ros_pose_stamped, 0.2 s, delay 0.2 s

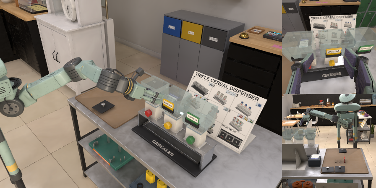R 647 -552 350, 83 -13 -54, -15 -99 1, 75. Base. Camera 27 -1121 892, 58 61 -54, 72 -69 0
pose: {position: {x: 0.6466, y: -0.5521, z: 0.3504}, orientation: {x: 0.875, y: -0.063, z: 0.479, w: 0.039}}
gripper: {position: 0.0750}
base: {forward: 0.0000, left: 0.0000, turn_left: 0.000}

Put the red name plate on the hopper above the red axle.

pose: {position: {x: 0.6429, y: -0.4618, z: 0.3380}, orientation: {x: 0.865, y: -0.172, z: 0.463, w: 0.088}}
